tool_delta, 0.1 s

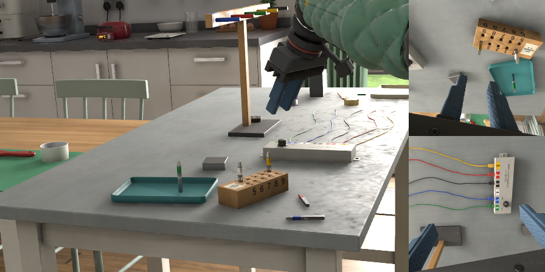R 268 101 1546, 0 100 0, -20 0 -98, 110. L 126 235 1229, -33 87 37, -74 0 -67, 28. Camera 407, -1 23 97, 100 6 0

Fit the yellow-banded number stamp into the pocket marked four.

done
